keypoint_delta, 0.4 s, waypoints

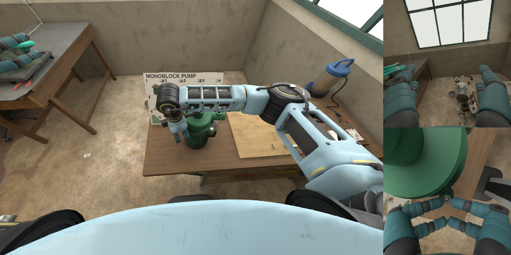R -46 479 278, 8 99 9, 30 6 -95, 9, tips 19 -12 110, 19 13 109, -19 8 108, -19 -8 108. L -456 147 321, -12 7 99, 98 14 11, 112, tips 19 66 131, 19 -66 131, -19 -66 131, -19 66 131. Base. Camera 674, 0 84 54, 100 0 0

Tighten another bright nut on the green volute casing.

R500500500503500496501499505t500501499i500499500m500504501r500496501 L500500500i500500500m500500500 B500500500
